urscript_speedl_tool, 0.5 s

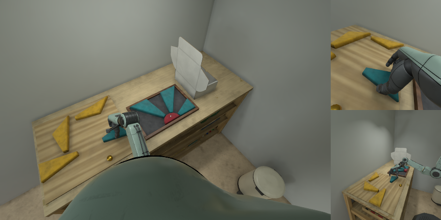R -318 792 408, -28 94 -19, -55 0 83, 49, tips 20 9 149, 20 102 150, 8 52 90, -13 49 80. Base. Camera 857, 0 82 58, 100 0 0

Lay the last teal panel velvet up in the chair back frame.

speedl(in_tool([-0.017, -0.001, 0.047, 0.00, 0.00, 0.00]), a=5)
rq_move(159)
set_thumb([0.000, 0.010, 0.000])
set_index([0.001, -0.009, 0.000])
set_middle([0.000, 0.000, 0.000])
set_ring([0.000, 0.000, 0.000])
set_base([0.000, 0.000, 0.000])
